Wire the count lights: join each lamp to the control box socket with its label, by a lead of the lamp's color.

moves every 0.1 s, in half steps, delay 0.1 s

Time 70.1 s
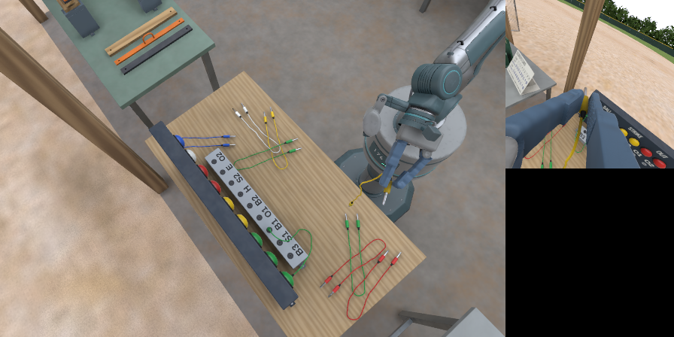C568 R561692303460543419409490539012e651661426

R583522472499484504500
R561520476501488504500
R536520482501492504500
R516524489501498504500
R507526493501502504500
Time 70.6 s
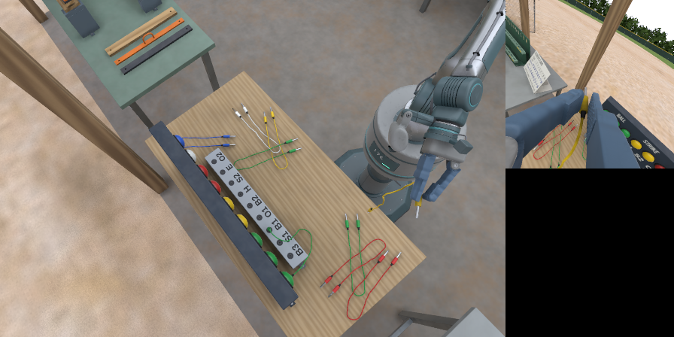C568 R576698297467542415406486530012e649662431

R504532497501504506500
R502538500501504508500
R498550502501506508500
R489558506503508506500
R464564514505514505500
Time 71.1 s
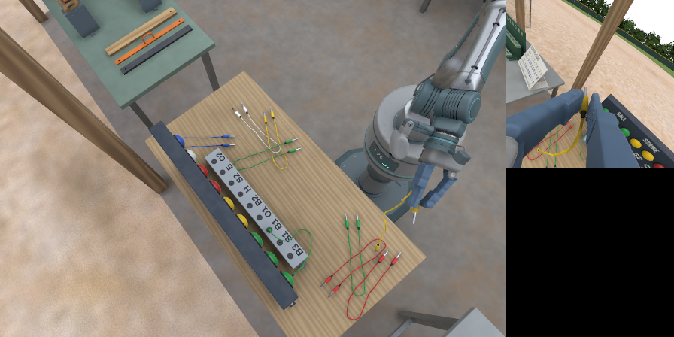C568 R576709296461540417408480534012e646661430

R439568524507520505500
R424572531509522505500
R422574533509522505500
R424574533509520505500
R426574532507520505500
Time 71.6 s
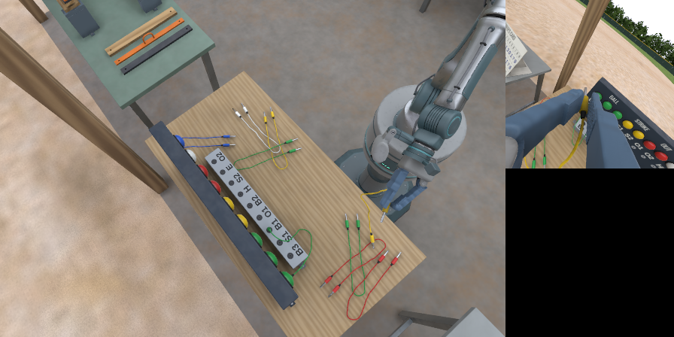C568 R561727302447543427415474547012e642658419

R426574532509520505500
R428572532509520505500
R431572534509518505500
R433572533507516505500
R432572531507516505500
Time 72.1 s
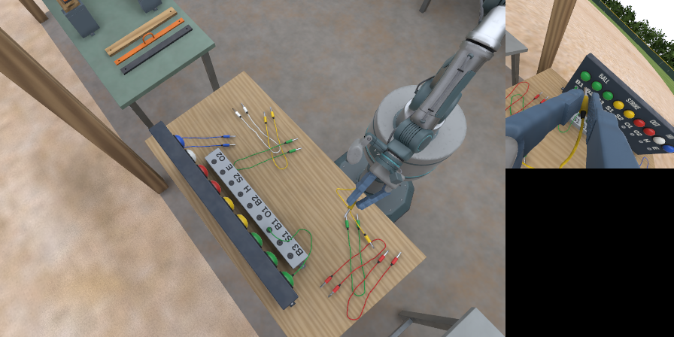C568 R543746309435546440425467557012e631656403

R434572531507516503500
R436570531507514503500
R438570530507512503500
R436570529505512503500
R433570525503512504500
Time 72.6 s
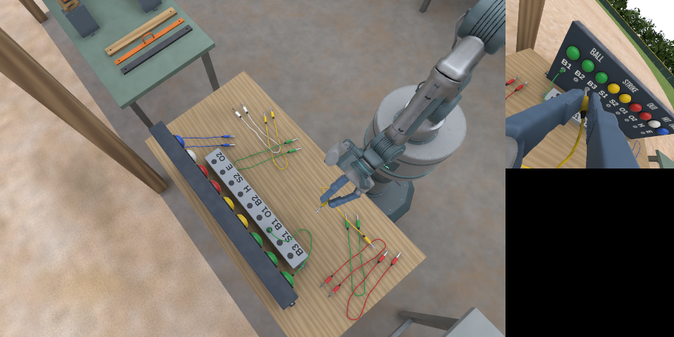C568 R526765317427547450433462563012e612659386

R433570521501512506500
R432568517501510506500
R432568517499510506500
R430568516497508507500
R424568508495506507500
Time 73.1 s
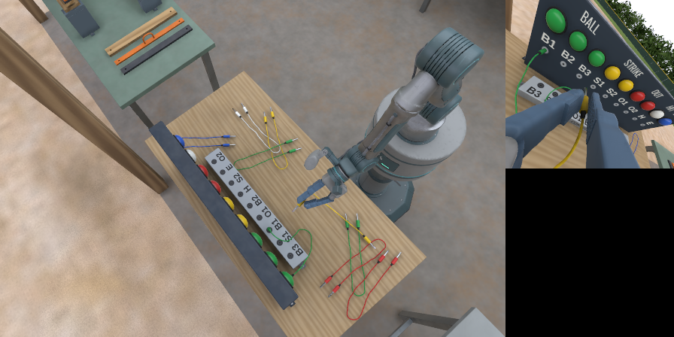C568 R508783321421544458440459569012e589670372

R419568501495506509500
R420566493493504509500
R427562486493504509500
R442554491495502507500
R457546499497502505500
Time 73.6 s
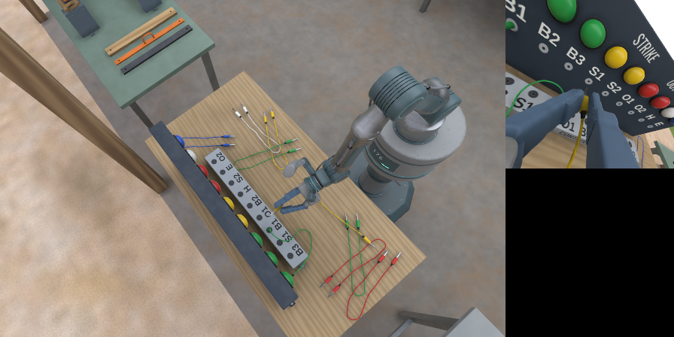C568 R487801320416536459446458573012e567689363

R466534504499502504500
R464526500498504502500
R451520484497504505500
R441516471495502509500
R453510473
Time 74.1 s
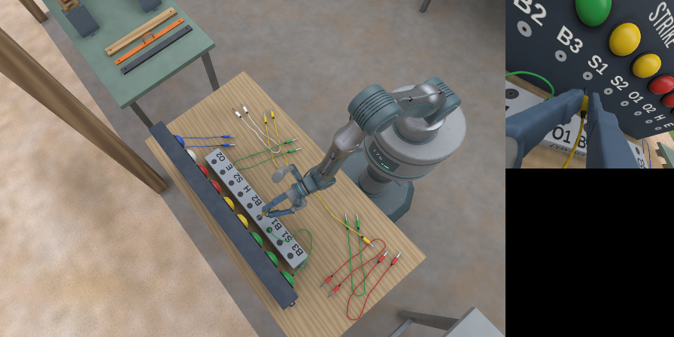C568 R475809318414532460449458575012e558701360

R477500484
R495494495
R500494498
R500496498
hold
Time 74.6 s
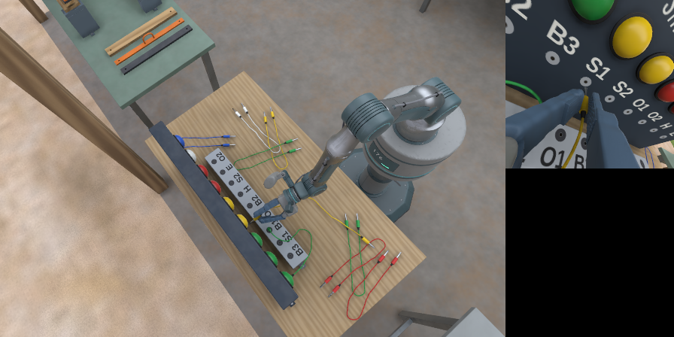C568 R470810315413529460450458576012e557703359

hold
hold
hold
hold
R500496500
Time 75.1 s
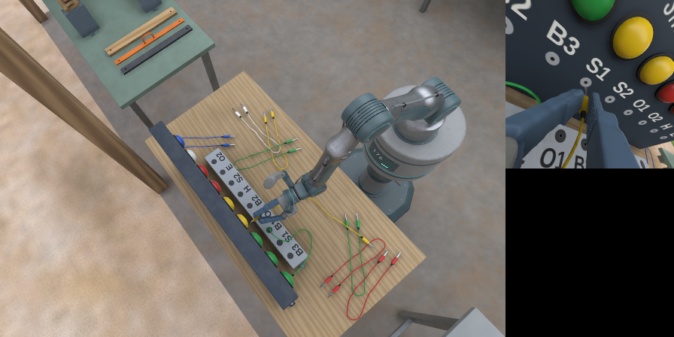C568 R470810314413530460450458576012e557703359

hold
hold
hold
R497498494500502500500
R492498487500504498500
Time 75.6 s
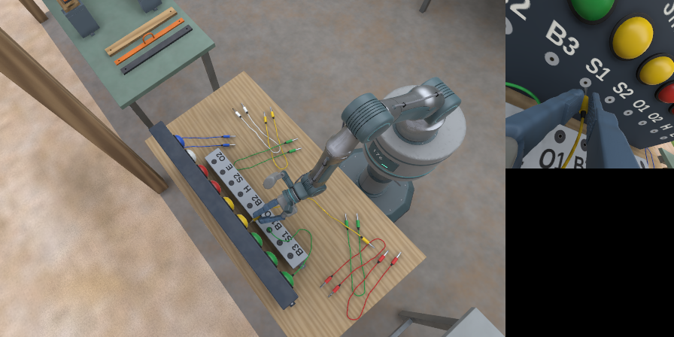C568 R470810314413530460450458576012e557703359

R490498487
R490496491
R491496495
R491496493
R491496493
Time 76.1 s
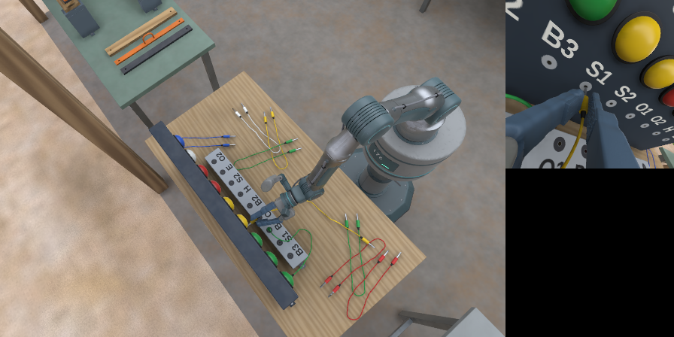C568 R467810312413530461451458577012e557704358

R493498493
hold
hold
hold
R495496497
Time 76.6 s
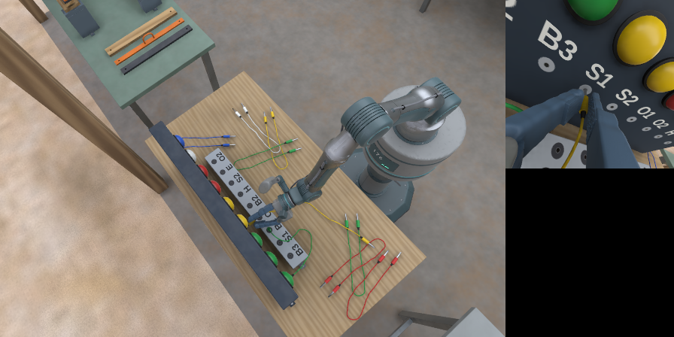C568 R465810310413530461451458577011e556705357

R489498492500500502500
R484498488
R486498488
R484496488
R481496485
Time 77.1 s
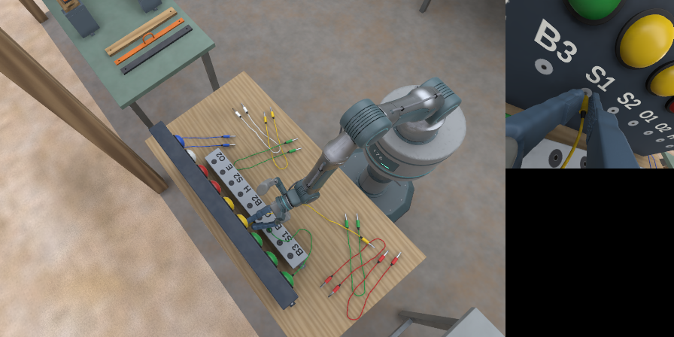C568 R463811308413530461451458576011e556707356

R482496487498500502500
R484496488
R486496490
R488496490
R486496488
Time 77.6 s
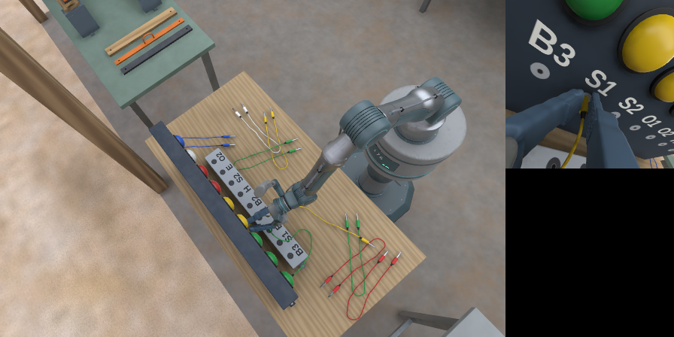C568 R461810307413531461451458576011e555708356

R484496486497500505500
hold
hold
R491496493500500502500
R498496498500500500500
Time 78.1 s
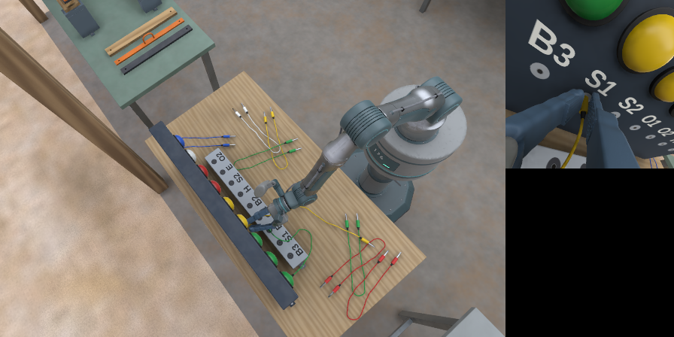C568 R461810307413530461451458577011e555708356

R502496502
R505496503
R505496503
hold
hold
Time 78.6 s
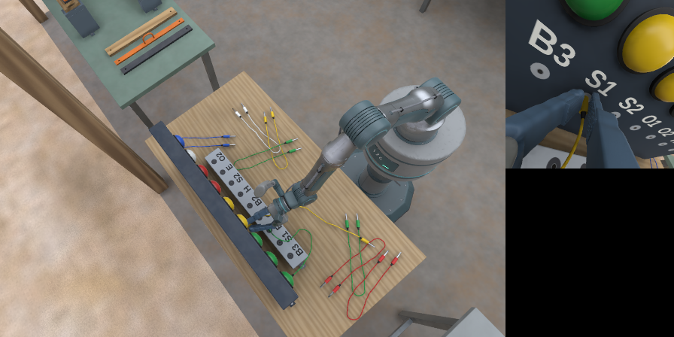C568 R461810307413531461451458577011e556707356

hold
R505496503500500500512
hold
hold
R502498502
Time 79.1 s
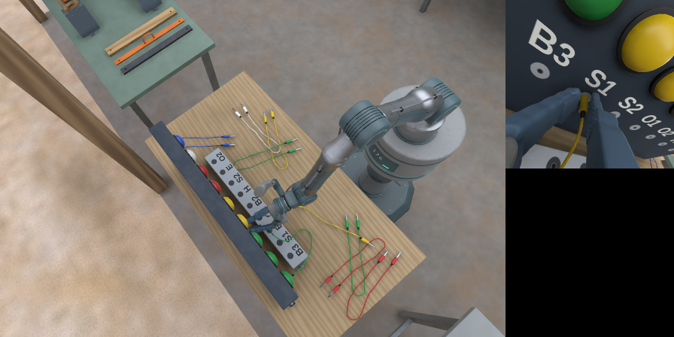C568 R461810307413531461451458577023e556707356

R504498501
R511492508
R525484514502500500500
R542474521504500497500
R559468525509498494500
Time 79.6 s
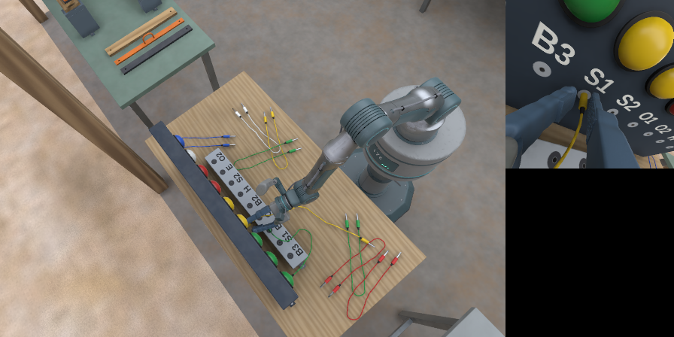C568 R464809309413531461451458576023e558702358

R571464527518496489500
R575468524528492485500
R572478517534490484500
R564490510534488484500
R561496502534486482500
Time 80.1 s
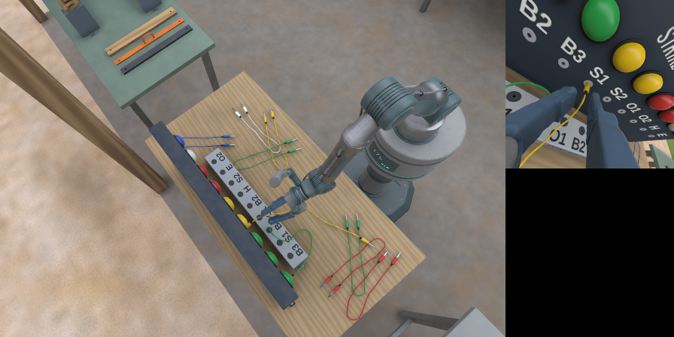C568 R482802315419548465442449563023e571686362

R563498500532484483500
R564500496529480481500
R564506496527478481500
R562508492525478480500
R562508492523476480500
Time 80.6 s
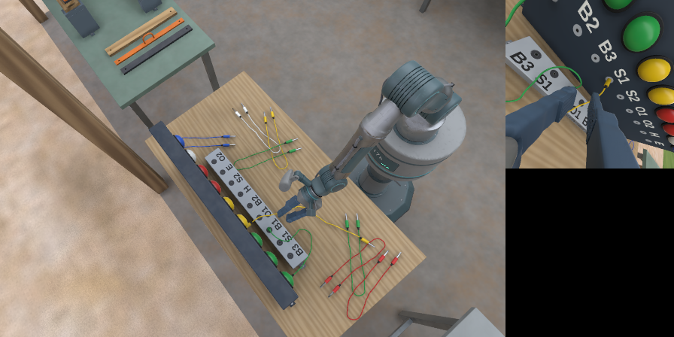C568 R497803314434568468425445537023e581678365

R561506490521474480500
R563508490519472479500
R563510488516472477500
R561512490517472479500
R559512490513472480500
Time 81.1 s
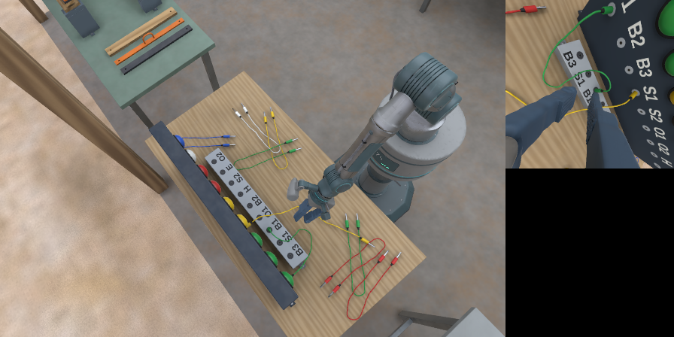C568 R513806311456584468411456509023e585674366

R557510489509472478500
R558508484504470477500
R558508484502468477500
R559510486502468477500
R559510486502468477500
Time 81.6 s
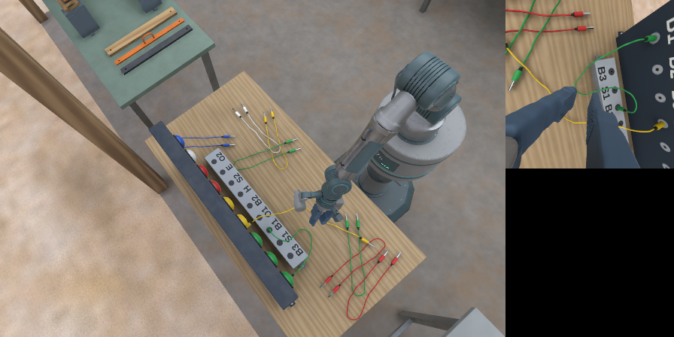C568 R528809308481592466405474481023e585674366

R559510486498468476500
R559510486496468476500
R557512489492470477500
R557510487490470475500
R557510487488470476500
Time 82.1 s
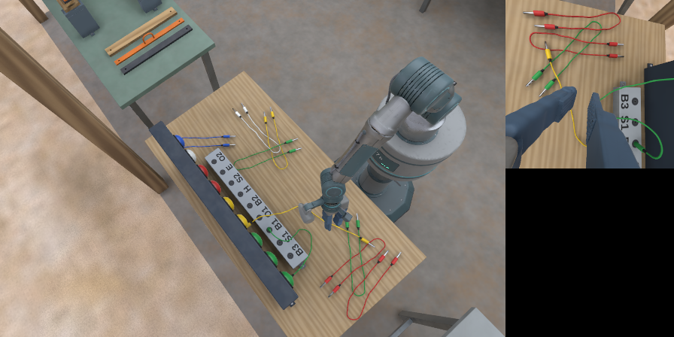C568 R543812304510592462411492456023e581678364

R555510487488472476500
R555510489486472476500
R555510487484474476500
R553510487482476475500
R553510487480476475500
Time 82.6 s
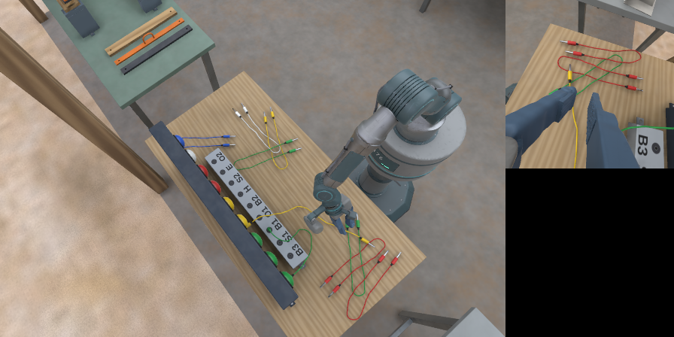C568 R557816300539582458424503435023e574685360

R551510488478478475500
R551510490476480476500
R549512490476482476500
R547514490474482476500
R547520488473484474500
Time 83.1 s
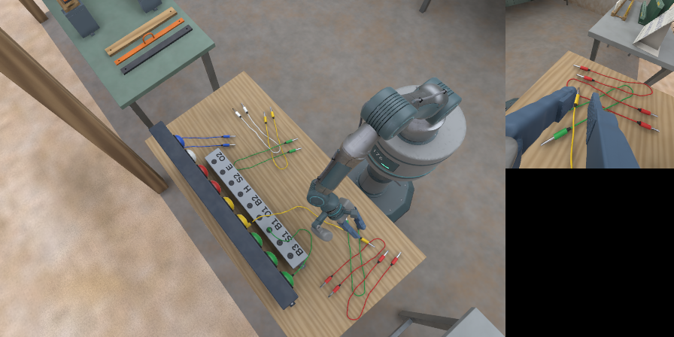C568 R569819297563562453438504421023e565697354

R545526489473488474500
R537540492476490478500
R528554495481494481500
R516556497490498486500
R508548501496500490500
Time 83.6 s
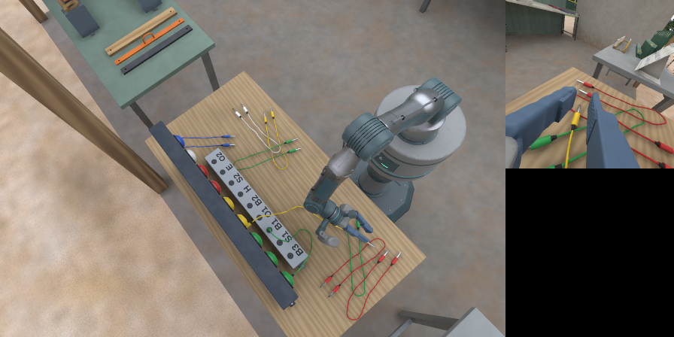C568 R578829294578538450446499416023e555718347

R502530502
R502520502
R500510502
hold
R500500500
